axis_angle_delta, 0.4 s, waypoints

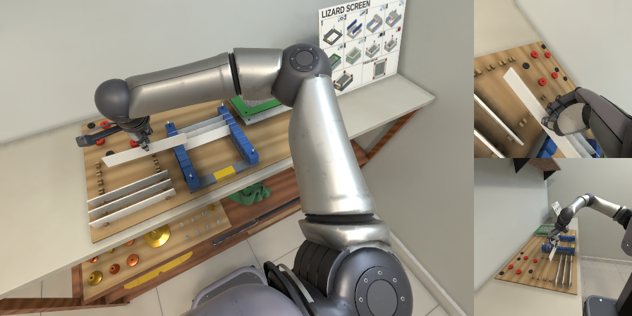R 512 34 998, -16 0 -99, 99 0 -16, 0, tips 13 32 104, 20 45 104, 5 44 105, -8 35 48. Base. Head -27 56. Camera 115 -33 1415, 51 -25 -83, -45 -89 0

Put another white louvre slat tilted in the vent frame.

position: 1.1 -9.6 0.0; rotation: 0.01 1.00 0.00 10.9; thumb: 0.1 1.1 -0.4; index: -0.1 -0.5 -0.2; middle: -0.1 -0.7 -0.4; ring: -0.1 0.1 -0.1
base: 0.0 0.0 0.0
